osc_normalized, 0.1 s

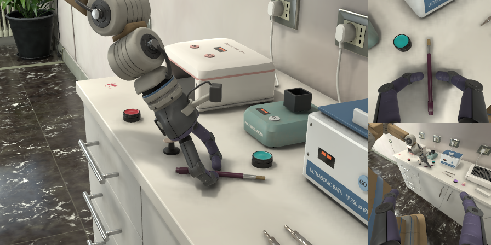R 275 21 1154, 14 85 -50, 99 -17 -1, 126, tips 0 -74 146, 0 74 147. L 367 561 861, 54 11 -83, 20 -98 0, 22, tips 0 19 130, 0 -19 130. Camera 615 -176 1286, -35 85 -39, 92 38 0

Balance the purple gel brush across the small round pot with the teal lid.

[0.000, 0.000, 0.000, 0.000, 0.000, 0.000, -1.00, 0.000, 0.000, 0.000, 0.000, 0.000, 0.000, 0.000, 0.000, 0.000, 0.000, 0.000, 0.000, 0.76, 0.000, -0.019, -0.001, 0.000, 0.016, 0.000]
